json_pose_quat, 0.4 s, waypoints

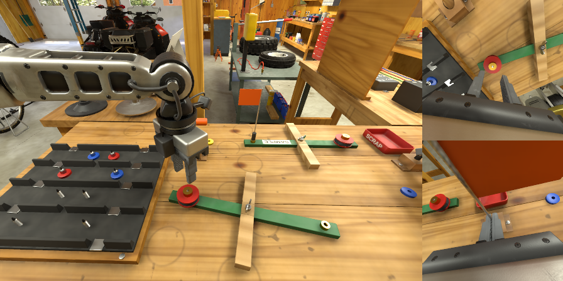R 551 -615 62, 71 1 -71, 2 -100 0, 2. L 398 71 116, 0 0 -100, -70 -71 0, 36. Base. Camera 126 3 413, 79 3 -61, 3 -100 0
{"right": {"position": [0.551, -0.615, 0.062], "rotation": [0.003, -0.924, -0.008, -0.383], "gripper": 0.002}, "left": {"position": [0.398, 0.071, 0.116], "rotation": [0.001, 0.925, -0.379, 0.001], "gripper": 0.036}, "base": [0.000, 0.000, 0.000]}

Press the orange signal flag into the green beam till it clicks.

{"right": {"position": [0.549, -0.616, 0.133], "rotation": [0.003, -0.925, -0.008, -0.380], "gripper": 0.000}, "left": {"position": [0.378, -0.035, 0.103], "rotation": [0.001, 0.925, -0.380, 0.001], "gripper": 0.040}}
